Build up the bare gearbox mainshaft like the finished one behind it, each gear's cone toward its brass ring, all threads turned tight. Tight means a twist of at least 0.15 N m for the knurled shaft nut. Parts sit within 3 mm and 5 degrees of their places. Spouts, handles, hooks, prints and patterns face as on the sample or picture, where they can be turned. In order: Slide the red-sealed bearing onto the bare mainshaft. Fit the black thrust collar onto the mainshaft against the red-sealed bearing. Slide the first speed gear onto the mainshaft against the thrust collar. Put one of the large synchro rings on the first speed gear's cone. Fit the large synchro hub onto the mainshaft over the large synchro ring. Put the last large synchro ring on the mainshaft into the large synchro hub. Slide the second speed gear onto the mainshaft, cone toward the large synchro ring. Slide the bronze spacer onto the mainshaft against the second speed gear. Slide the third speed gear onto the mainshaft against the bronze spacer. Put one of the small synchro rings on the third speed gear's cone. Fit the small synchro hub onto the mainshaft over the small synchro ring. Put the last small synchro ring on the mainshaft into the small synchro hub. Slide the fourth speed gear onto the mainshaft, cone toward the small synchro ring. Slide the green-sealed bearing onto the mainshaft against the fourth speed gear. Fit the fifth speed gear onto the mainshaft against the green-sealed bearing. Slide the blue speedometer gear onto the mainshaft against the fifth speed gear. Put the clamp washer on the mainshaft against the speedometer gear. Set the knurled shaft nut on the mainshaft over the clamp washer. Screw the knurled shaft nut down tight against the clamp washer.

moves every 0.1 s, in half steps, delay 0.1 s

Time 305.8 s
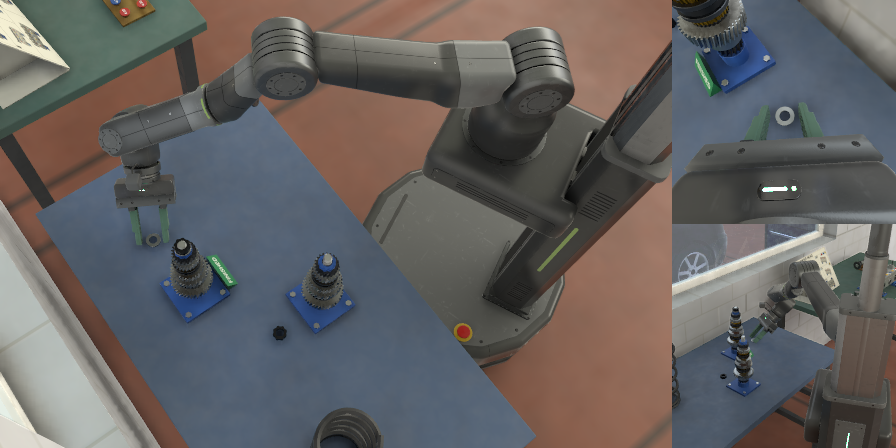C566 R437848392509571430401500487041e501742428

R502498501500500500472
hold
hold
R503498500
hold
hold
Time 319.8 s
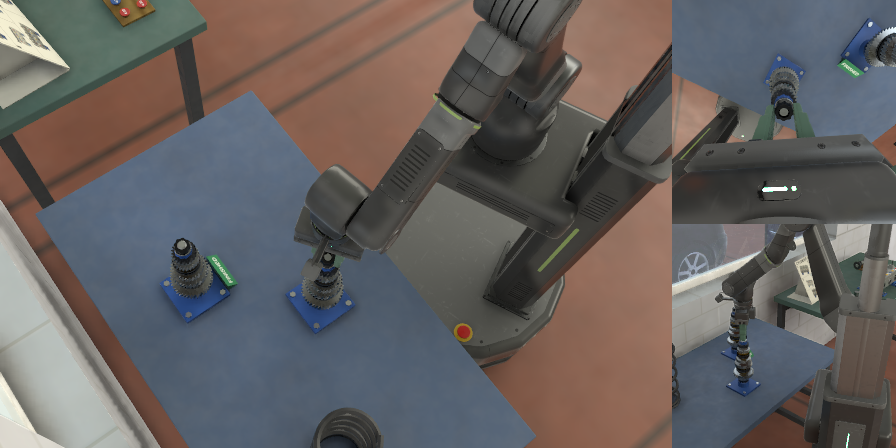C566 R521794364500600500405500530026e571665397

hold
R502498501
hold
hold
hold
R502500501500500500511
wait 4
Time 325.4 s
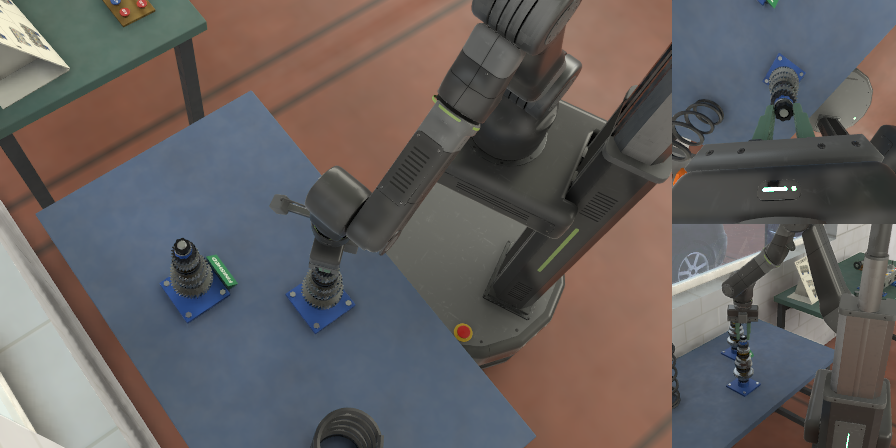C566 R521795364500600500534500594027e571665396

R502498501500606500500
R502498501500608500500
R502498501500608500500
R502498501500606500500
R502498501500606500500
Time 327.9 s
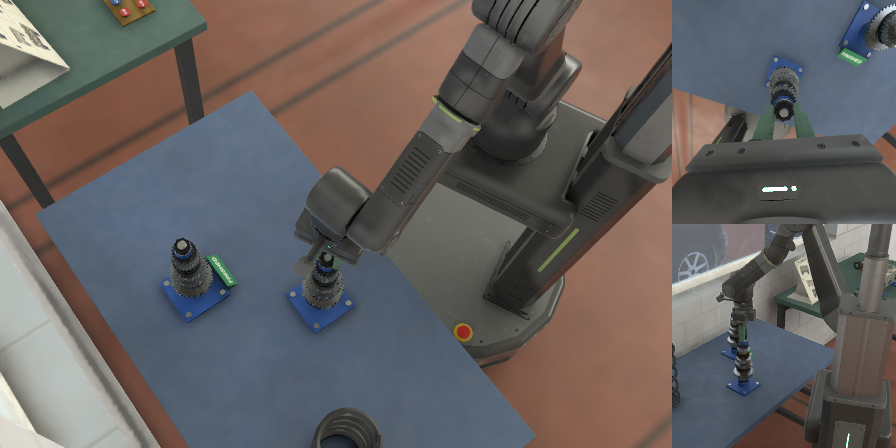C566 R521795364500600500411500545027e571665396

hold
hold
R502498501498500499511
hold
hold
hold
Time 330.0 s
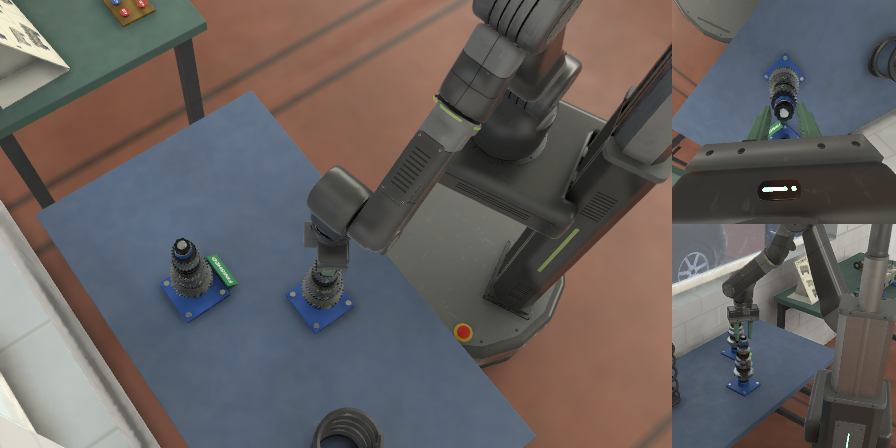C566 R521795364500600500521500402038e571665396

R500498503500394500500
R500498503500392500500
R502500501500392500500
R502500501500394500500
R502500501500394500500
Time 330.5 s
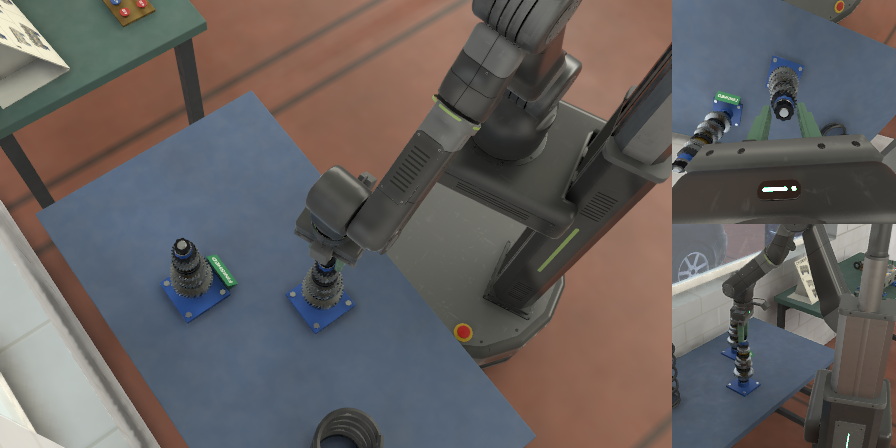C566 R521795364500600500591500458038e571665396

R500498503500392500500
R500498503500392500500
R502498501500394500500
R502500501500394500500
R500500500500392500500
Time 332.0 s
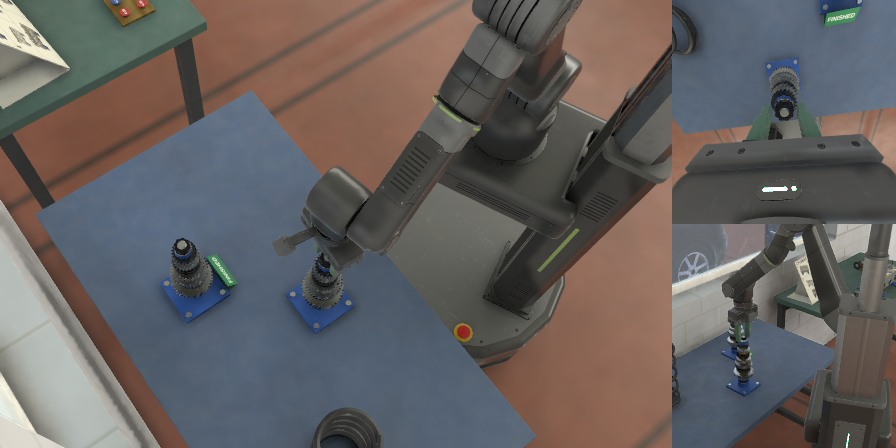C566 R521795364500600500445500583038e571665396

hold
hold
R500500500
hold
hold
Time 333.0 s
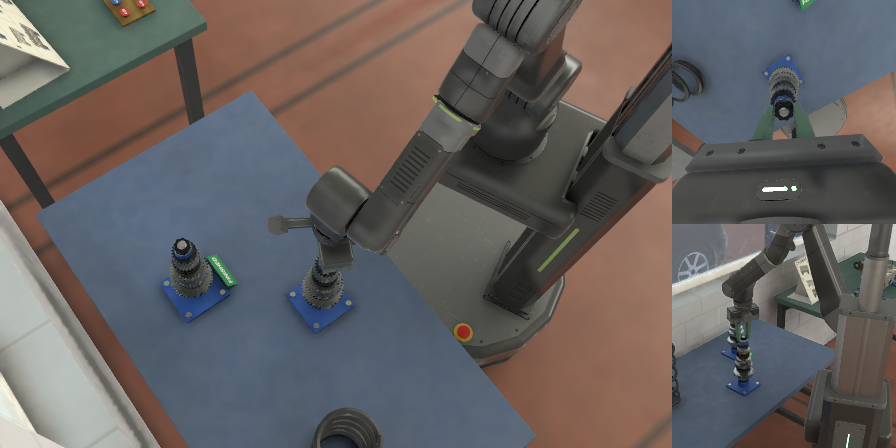C566 R521795364500600500493500600027e571665396

R500500503500606500500
R500500503499608502500
R500500503500608500500
R500500503500606500500
R500500503500606500500
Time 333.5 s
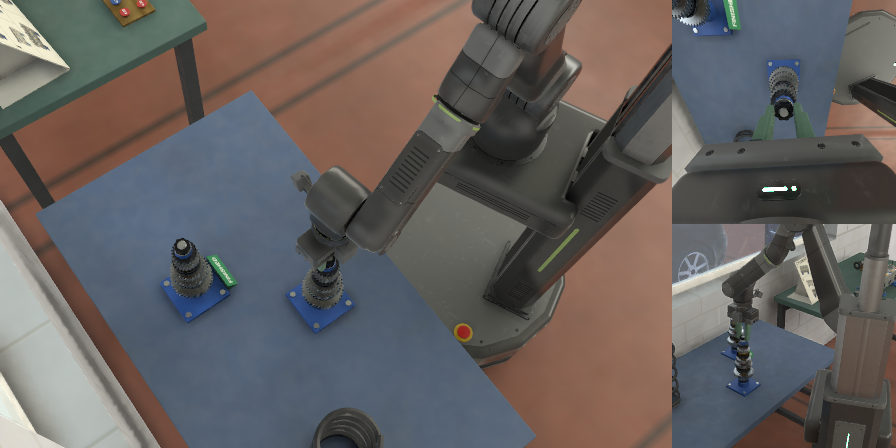C566 R521795364500600500587500549027e571665396

R500500503500606500500
R500500503500606500500
R500500503500608500500
R502500501500608500500
R502500501500606500500
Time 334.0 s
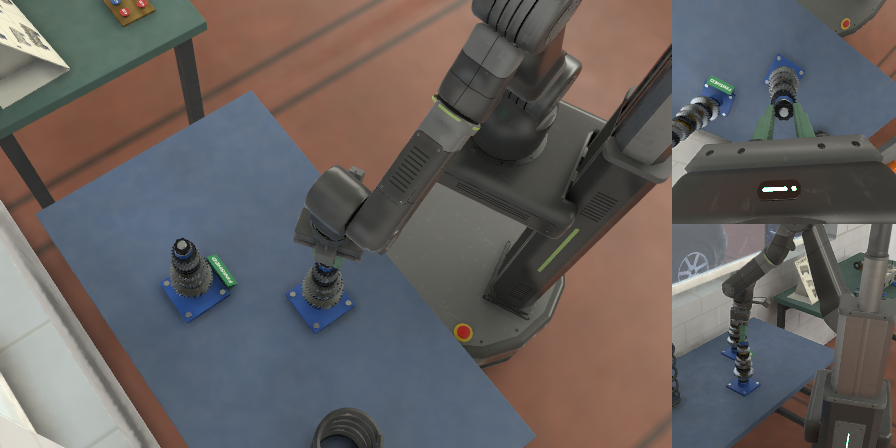C566 R521795364500600500592500460027e571665396

R502500501500606500500
R502500501500606500500
R502500501500608500500
R502500501500608500500
R502500501500606500500
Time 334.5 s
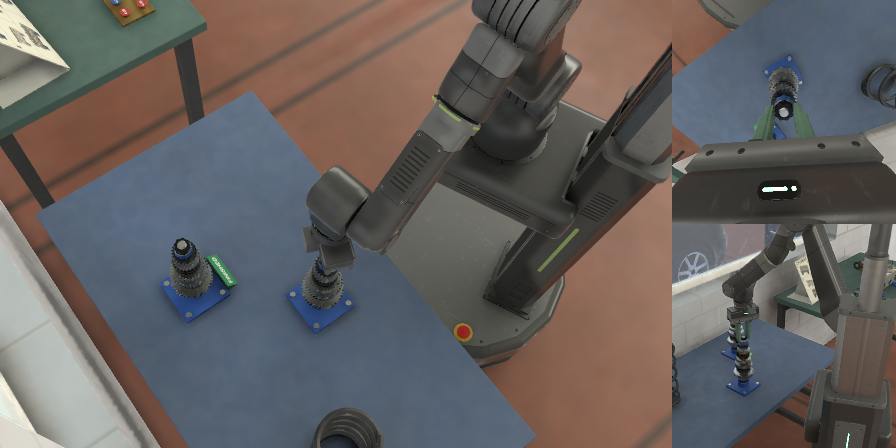C566 R521795364500600500513500401027e571665396

R502500501500606500500
R502500501500606500500
R502500501500606500500
R502500501500608500500
R502500501500608500500
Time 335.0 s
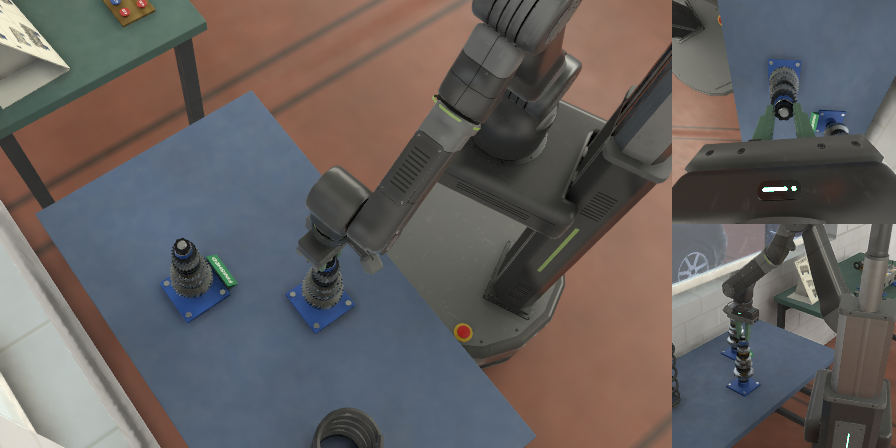C566 R521795364500600500416500445027e571665396

R502500501500606500500
R502500501500606500500
R502500501500608500500
R502500501500590500500
R502500501500548500500
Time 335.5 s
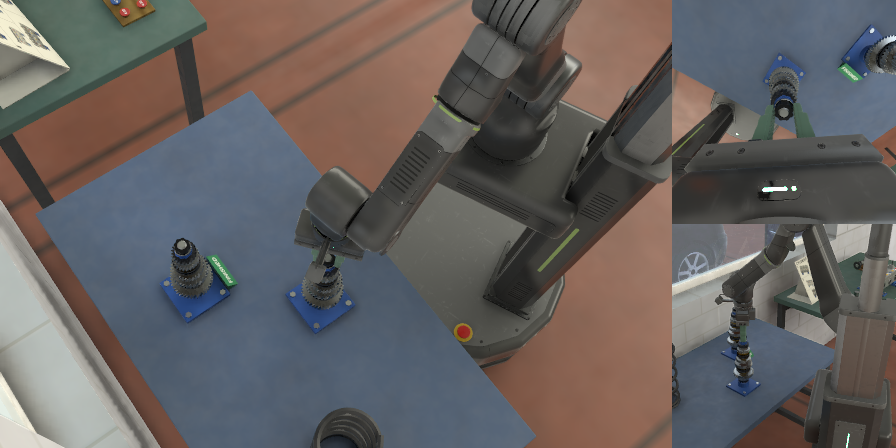C566 R521795364500600500405500532027e571665396

hold
hold
R500500500500500500510
hold
hold
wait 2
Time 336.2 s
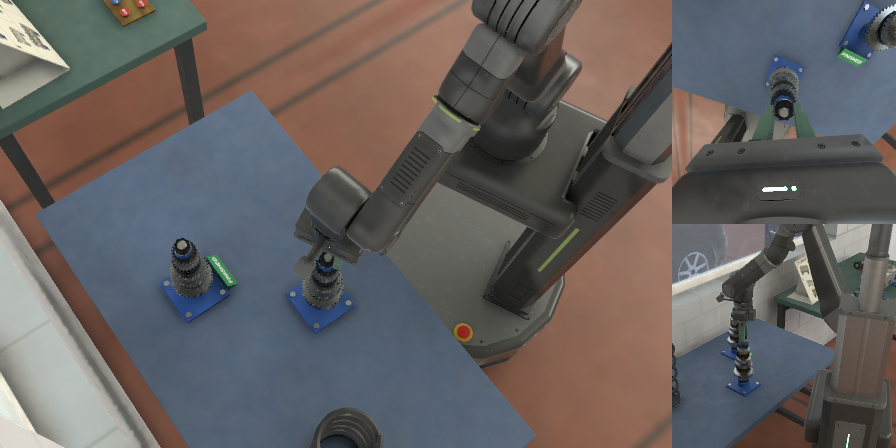C566 R521795364500600500410500544037e571665396

hold
R500498503500496500500
R500498503498462499500
R502498501498420499500
R502500501500398500500
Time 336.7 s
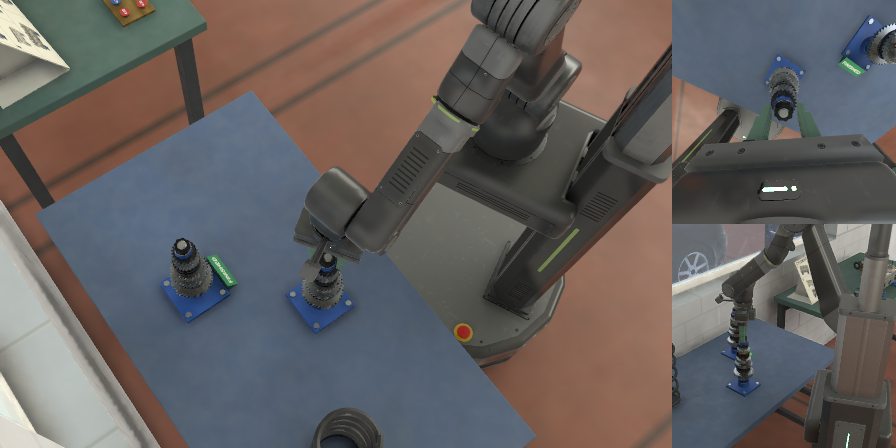C566 R521795364500600500403500524037e571665396

R502500501499394502500
R502498501500394500500
R500498503500394500500
R500500503500392500500
R500500503500392500500
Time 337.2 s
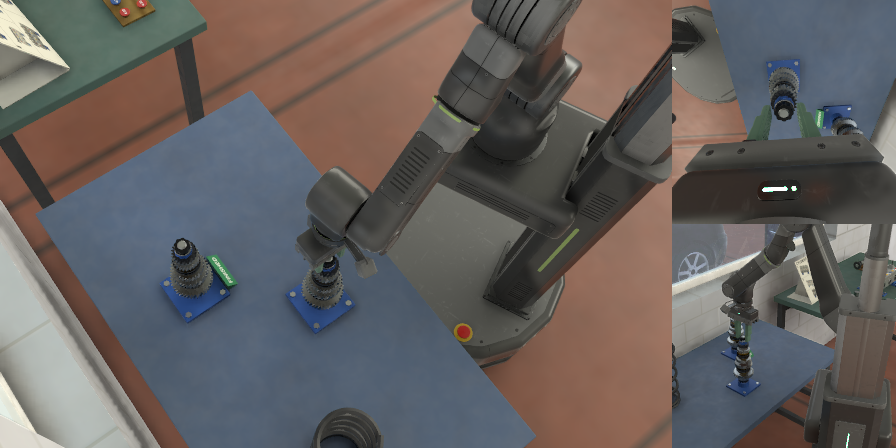C566 R521795364500600500428500430037e571665396

R502498501500394500500
R502498501500394500500
R502500501500392500500
R500500500500392500500
R499498502500394500500
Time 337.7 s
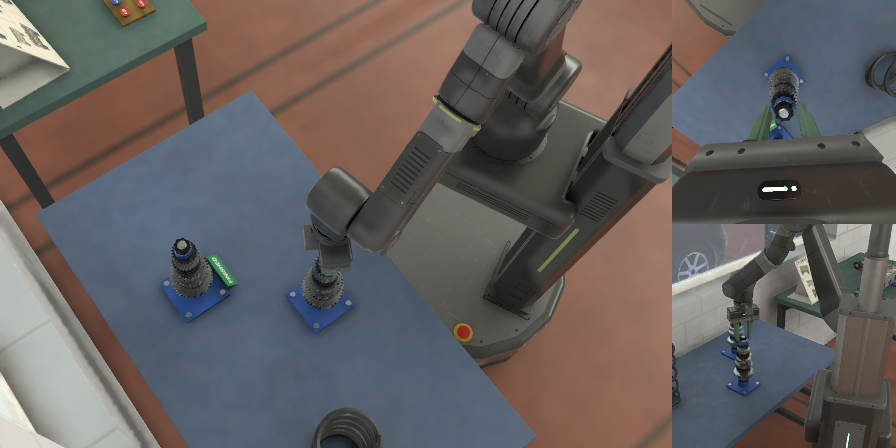C566 R521795364500600500523500403037e571665396

R500498503500394500500
R502500501500394500500
R502500501500392500500
R502498501500392500500
R500498503500394500500
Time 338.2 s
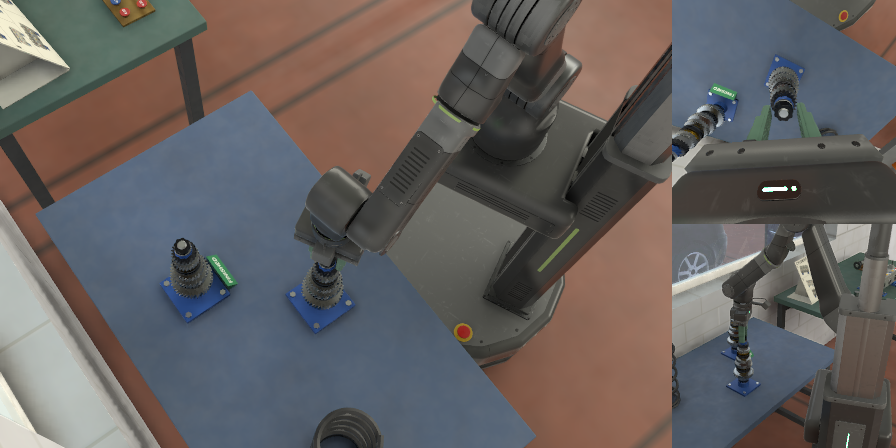C566 R521795364500600500595500470037e571665396

R500500503500394500500
R502500501500392500500
R500498500500392500500
R500498500500394500500
R500500503500394500500
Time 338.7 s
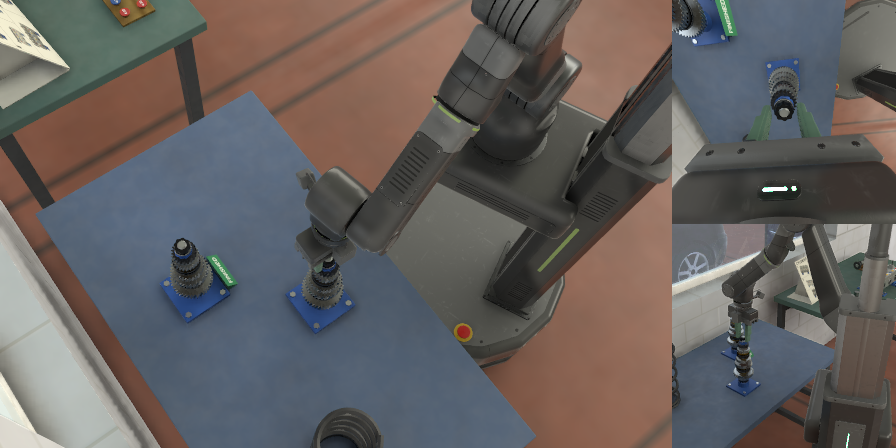C566 R521795364500600500575500566037e571665396

R500500503500392500500
R502498501500394500500
R502498501500394500500
R502498501500392500500
R500500503498396499500
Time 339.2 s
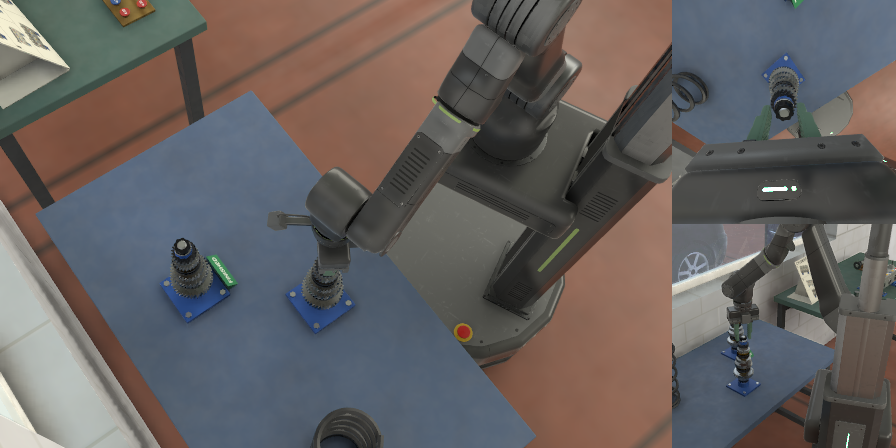C566 R521795364500600501483499598037e571665396

R500500503498430499500
R502498501499474502500
R502498501
R502498501500500500484
R499500502
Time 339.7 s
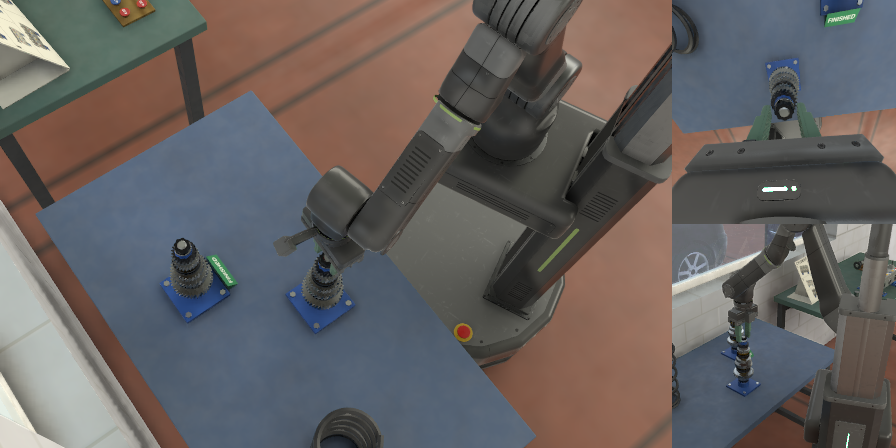C566 R521795364500600500444500583037e571665396

hold
hold
hold
hold
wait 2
R502498501500546500500
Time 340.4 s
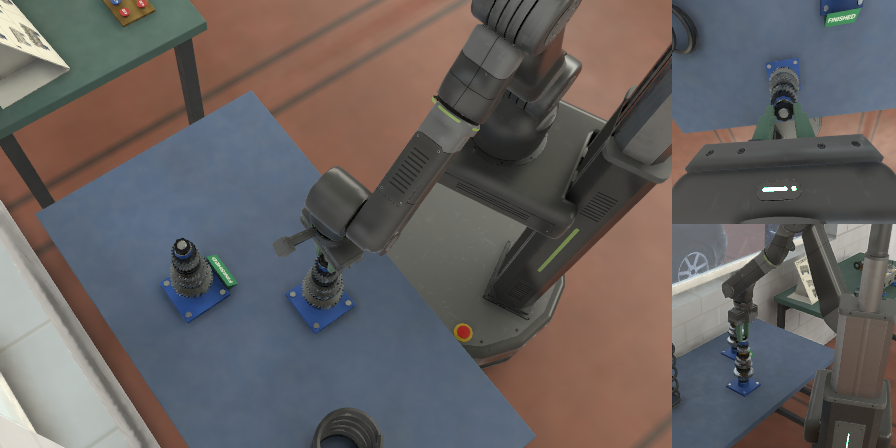C566 R521795364500600500444500583027e571665396

R502498501500592500500
R502498501500606500500
R502498501500606500500
R502498501500606500500
R502498501500608500500
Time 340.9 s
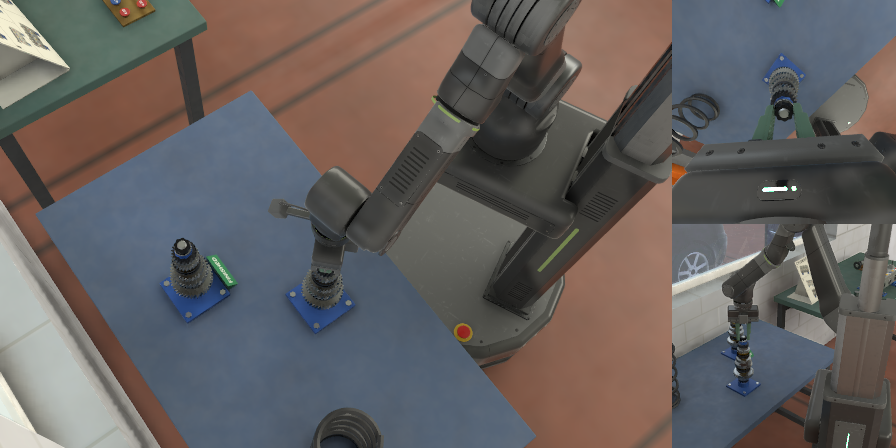C566 R521795364500600500526500597027e571665396

R502498501500608500500
R502498501500606500500
R502498501500606500500
R502498501500608500500
R502498501500608500500
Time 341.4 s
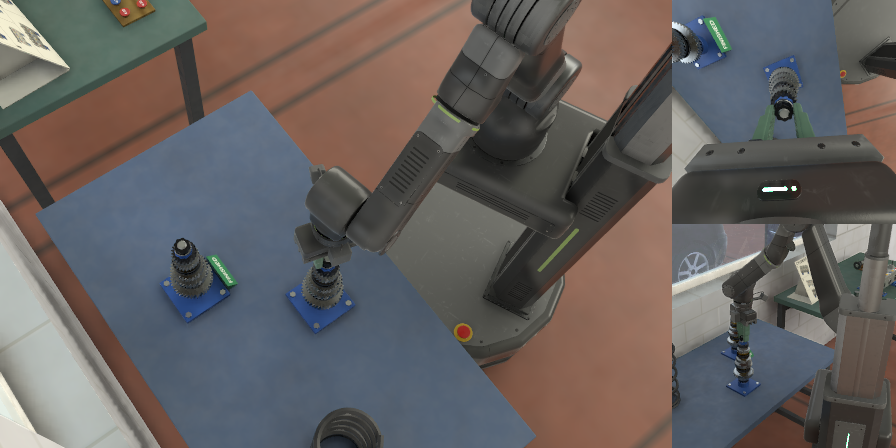C566 R521795364500600500596500527027e571665396

R502498501500606500500
R502498501500606500500
R502498501500608500500
R502498501500608500500
R502498501500608500500
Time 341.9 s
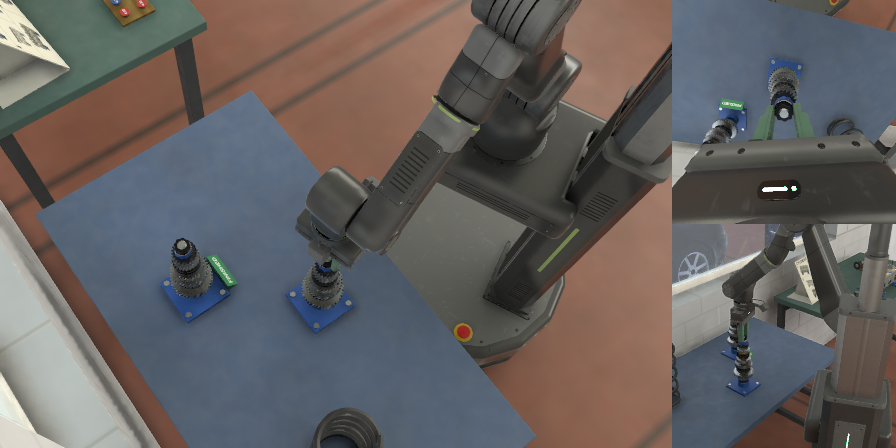C566 R521795364500600500573500432027e571665396

R502498501500608500500
R502498501500606500500
R502498501500606500500
R502498501500608500500
R502498501500608500500
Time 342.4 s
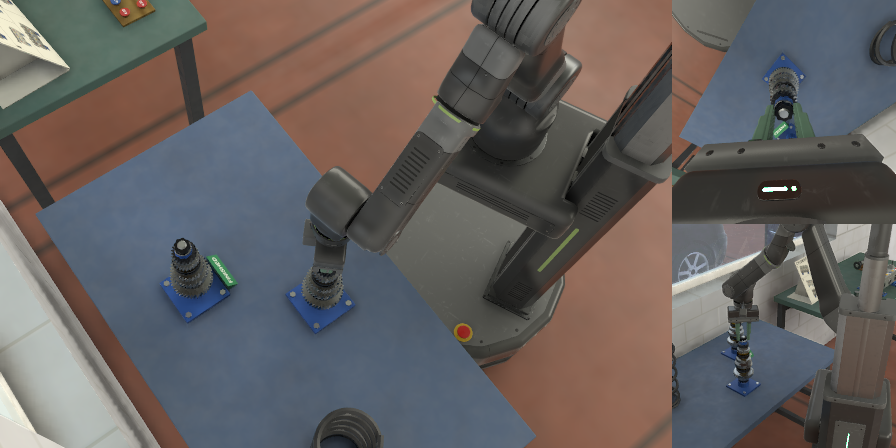C566 R521795364500600500479500402027e571665396

R502498501500606500500
R502498501500606500500
R502498501500608500500
R502498501500608500500
R502498501500608500500
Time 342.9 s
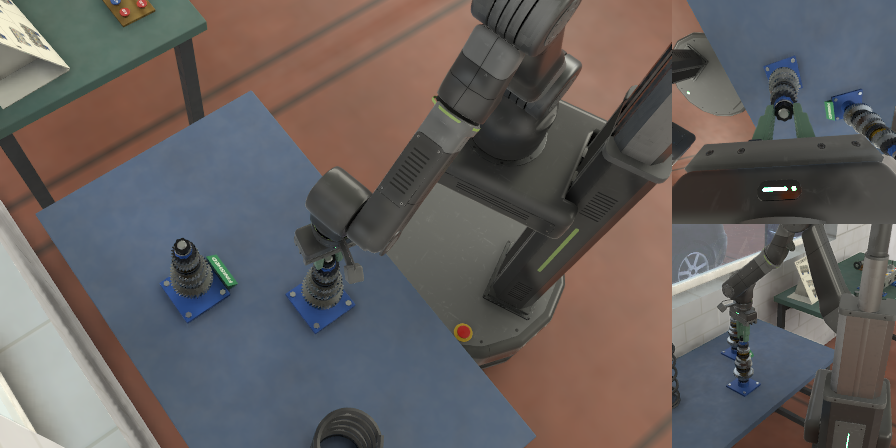C566 R521795364500600500405500468027e571665396

R502498501500608500500
R502498501500600500500
R502498501500560500500
R502498501500520500500
hold
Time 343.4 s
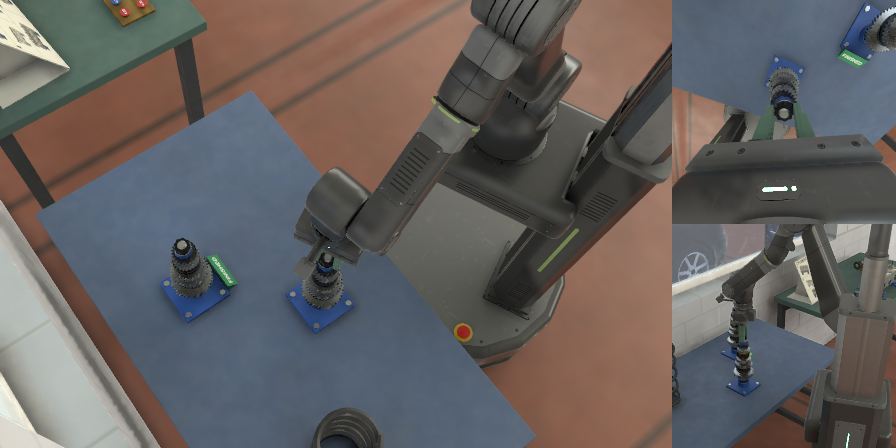C566 R521795364500600500410500544027e571665396

hold
R502498501500500500510
hold
hold
hold
R500498503500492500500
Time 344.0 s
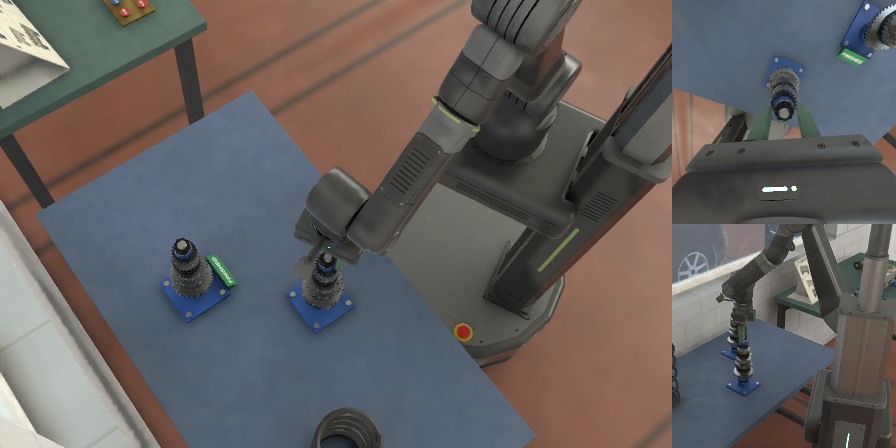C566 R521795364500600500410500544037e571665396

R500500503500454500500
R500500503500414500500
R502500501500398500500
R502498501500394500500
R500498500500394500500
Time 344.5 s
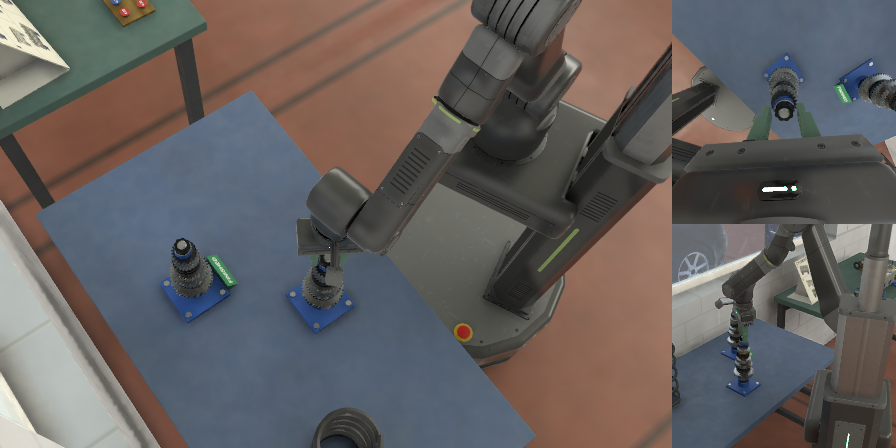C566 R521795364500600500402500482037e571665396

R499498502498394499500
R500500503500394500500
R502500501500394500500
R502498501500394500500
R500498503500394500500
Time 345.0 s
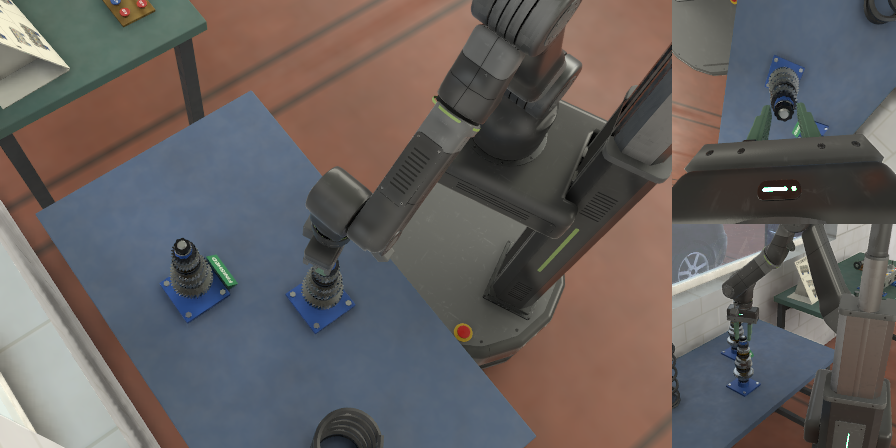C566 R521795364500600500464500407037e571665396

R502498501500394500500
R502500501500394500500
R502500501500394500500
R500500503500394500500
R499498502500394500500
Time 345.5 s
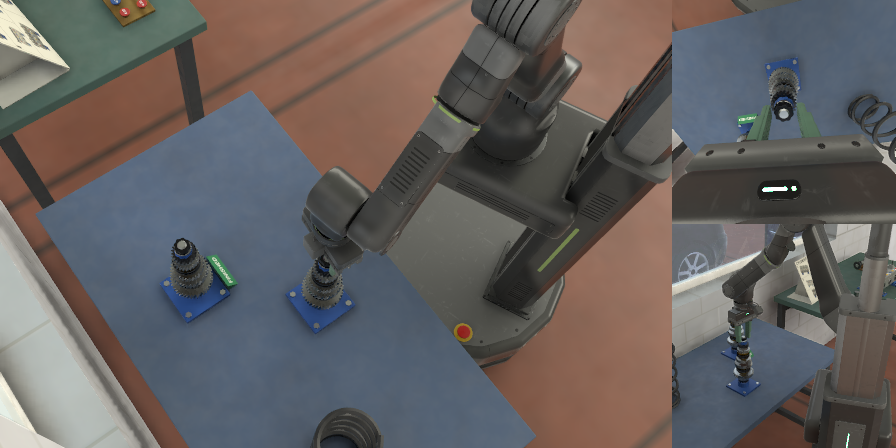C566 R521795364500600500561500421037e571665396

R500498500500394500500
R502498501500394500500
R502500501500394500500
R500500503500394500500
R500498503500394500500
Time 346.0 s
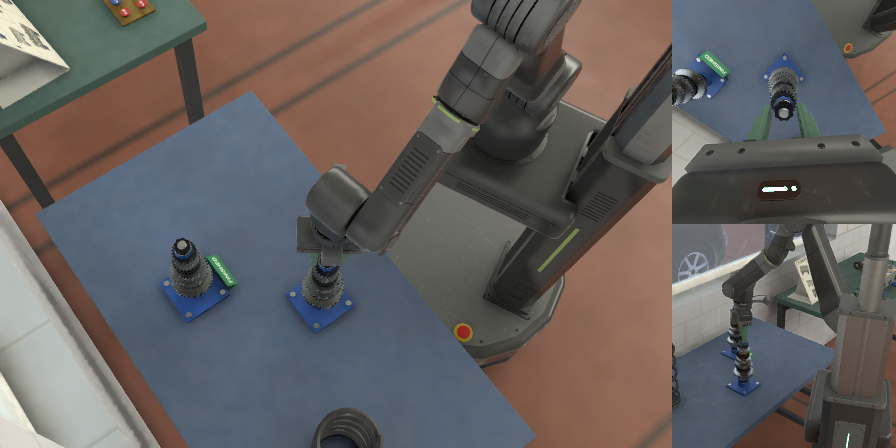C566 R521795364500600500598500521037e571665396

R502498501500394500500
R502500501500392500500
R502500501500392500500
R500498503499394502500
R500498503499394502500
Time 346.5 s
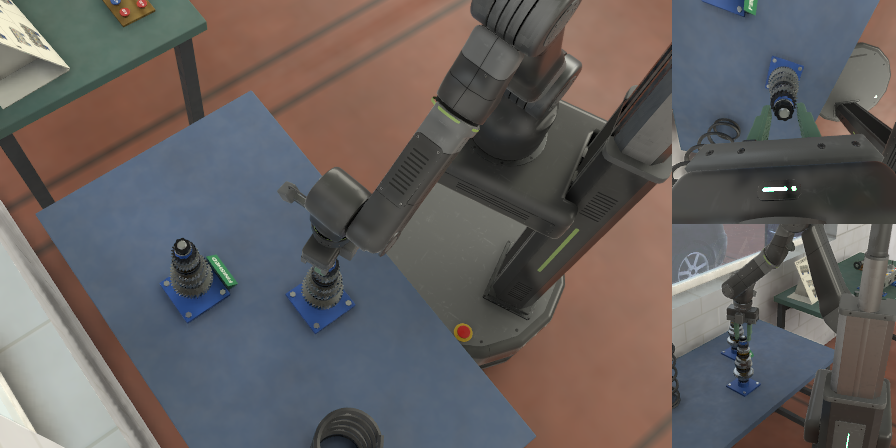C566 R521795364500600500542500591037e571665396

R502498501500402500500
R500500500500440500500
R500500500500480500500
hold
R500498503500500500484
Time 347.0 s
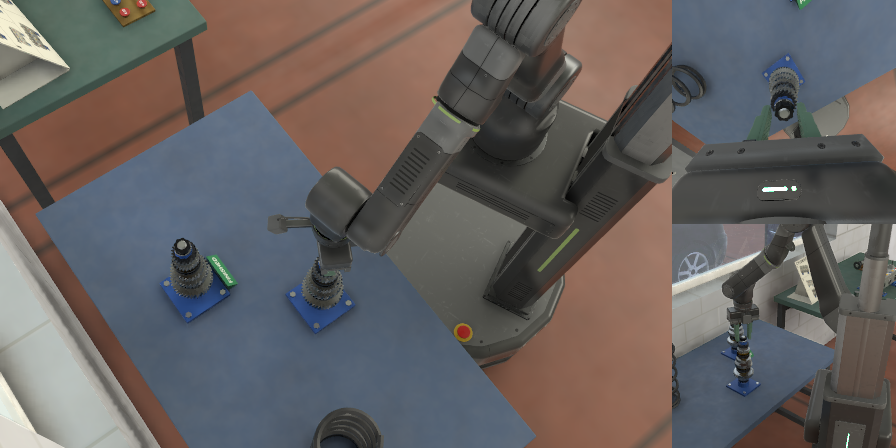C566 R521795364500600500486500599037e571665396

hold
hold
hold
hold
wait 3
R502500501500546500500
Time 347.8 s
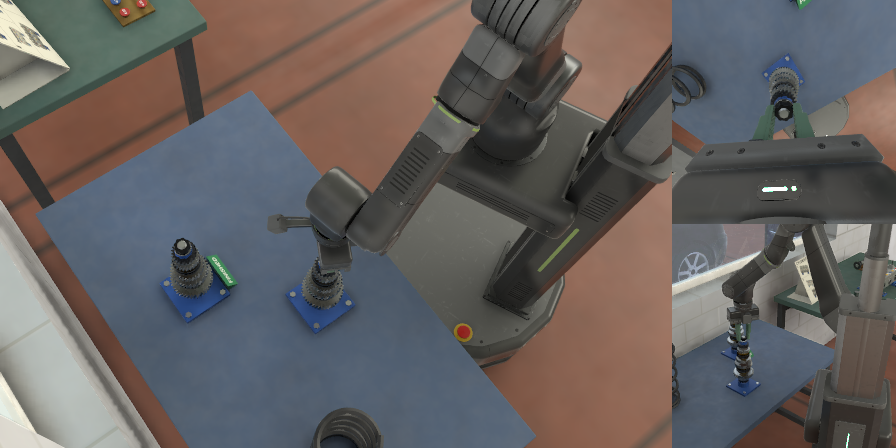C566 R521795364500600500486500599026e571665396

R502500501500592500500
R502500501500606500500
R502500501500606500500
R502500501500606500500
R502500501500606500500
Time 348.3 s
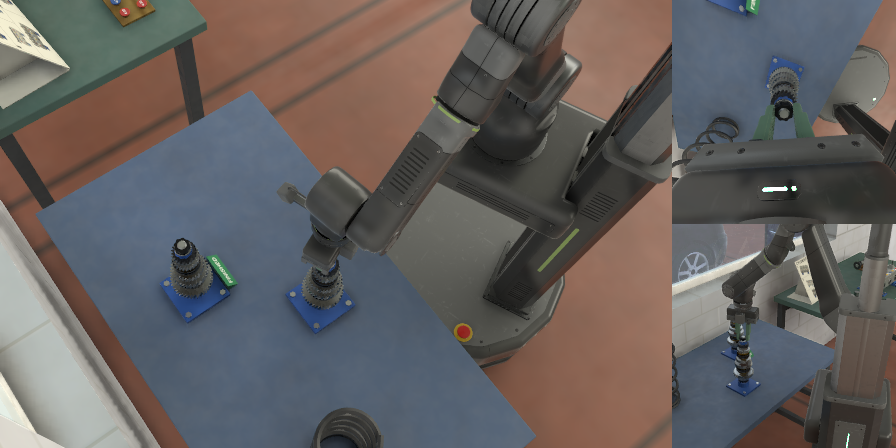C566 R521795364500600500558500582026e571665396

R502500501500606500500
R502500501500608500500
R502500501500608500500
R502500501500606500500
R502500501500606500500
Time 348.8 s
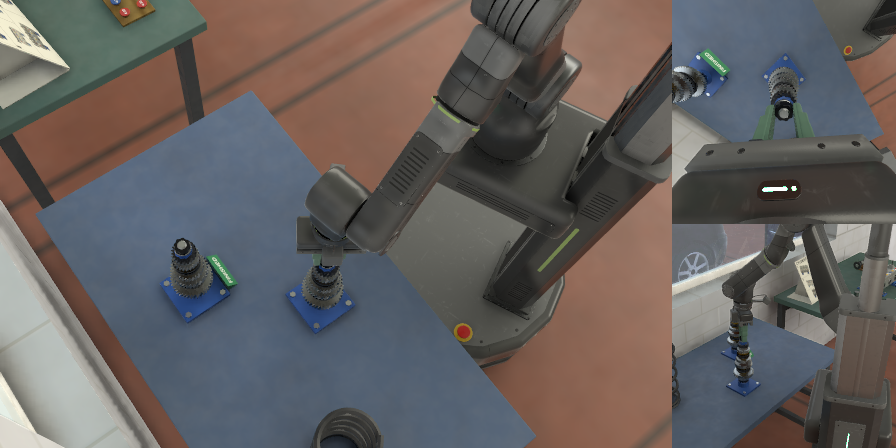C566 R521795364500600500600500493026e571665396

R502500501500608500500
R502500501500608500500
R502500501500606500500
R502500501500606500500
R502500501500606500500
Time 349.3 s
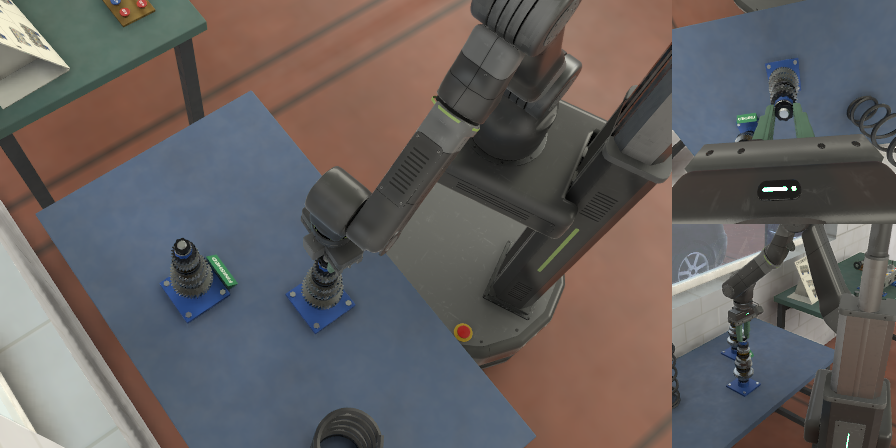C566 R521795364500600500546500411026e571665396

R502500501500608500500
R502500501500608500500
R502500501500606500500
R502500501500606500500
R502500501500606500500
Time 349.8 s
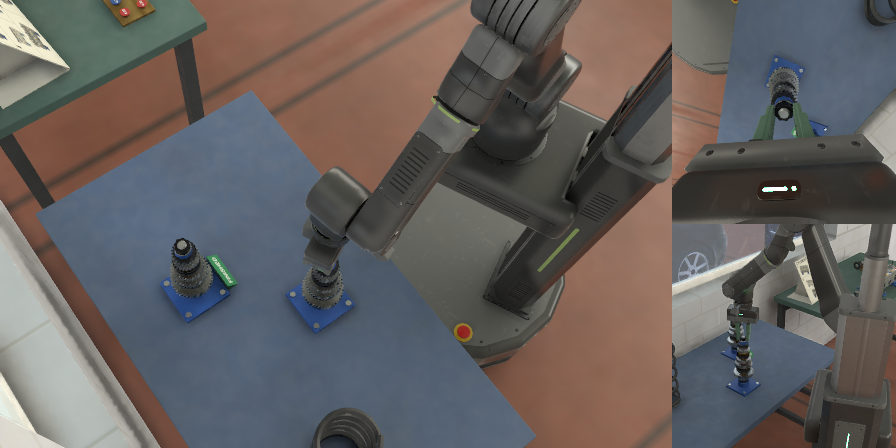C566 R521795364500600500439500421026e571665396

R502500501500608500500
R502500501500608500500
R502500501500600500500
R502500501500562500500
hold
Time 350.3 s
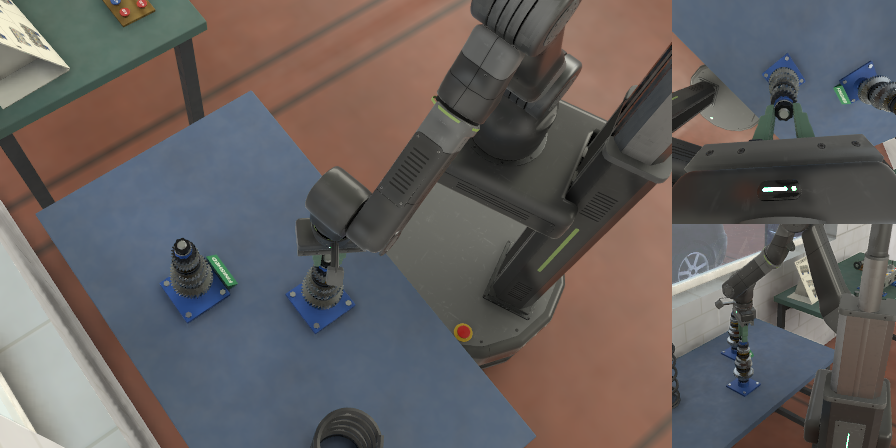C566 R521795364500600500400500504026e571665396

hold
hold
R502500501500518500500
R502500501500536500500
R502500501500542500500
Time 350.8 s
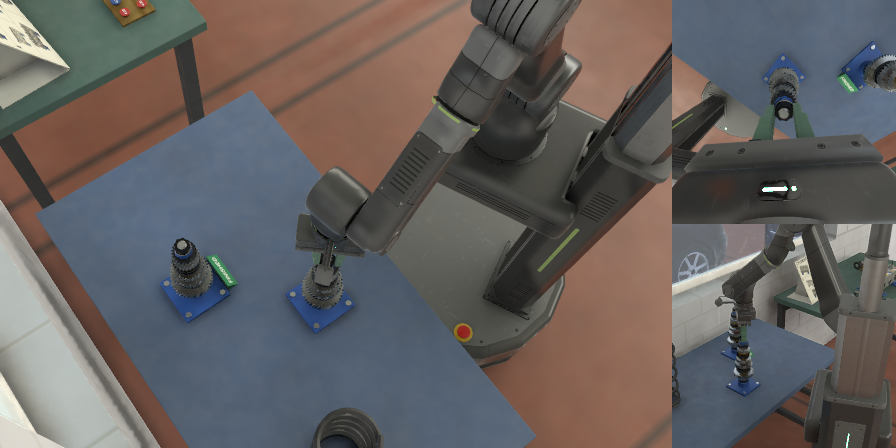C566 R521795364500600500401500513026e571665396

R500500503500544500500
R502500504500548500500
R503500503500546500500
R502500501500530500500
hold
